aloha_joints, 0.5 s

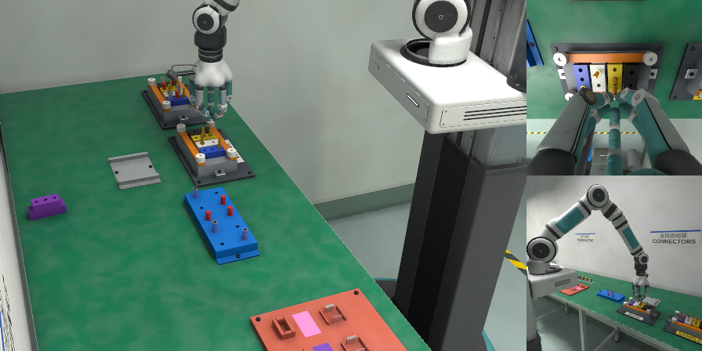R joints 29 41 106 0 33 108, 514 -247 120, 0 0 -100, -73 -69 0, 15, tips 0 -15 147, 15 -5 147, 9 12 147, -9 13 147, -15 -4 147. Torso joints 783. Base. Camera 797 1233 884, -23 -81 -53, -97 26 3
[0.500, 0.721, 1.843, 0.003, 0.576, 1.881, 0.09, 0.000, -0.015, 0.147, 0.015, -0.005, 0.147, 0.009, 0.012, 0.147, -0.009, 0.013, 0.147, -0.015, -0.004, 0.147, 0.783, 0.000, 0.000, 0.000]

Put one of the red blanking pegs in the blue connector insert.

[0.501, 0.717, 1.842, 0.003, 0.582, 1.881, 0.27, 0.000, -0.038, 0.152, 0.044, -0.014, 0.153, 0.022, 0.031, 0.153, -0.023, 0.030, 0.152, -0.043, -0.014, 0.153, 0.783, 0.000, 0.000, 0.000]
